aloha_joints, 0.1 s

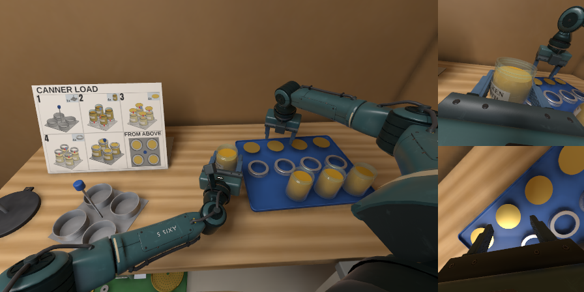R joints 67 61 -74 68 69 -75 -121, 534 -518 69, 15 -20 -97, -77 -64 2, 78. L joints 55 -12 -101 66 -47 -47 -68, 493 -271 112, 76 -65 0, -65 -76 0, 67. Torso joints 465. Base. Head -27 40. Camera 105 -39 542, 68 -35 -65, -46 -89 0
[0.961, -0.203, -1.770, 1.145, -0.812, -0.819, -1.183, 0.61, 1.169, 1.060, -1.299, 1.188, 1.200, -1.302, -2.114, 0.71, 0.465, 0.000, 0.000, 0.000, -0.478, 0.704]

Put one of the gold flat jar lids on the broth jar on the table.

[0.961, -0.203, -1.769, 1.147, -0.811, -0.819, -1.184, 0.52, 1.143, 1.013, -1.302, 1.110, 1.193, -1.259, -2.135, 0.71, 0.465, 0.000, 0.000, 0.000, -0.476, 0.704]
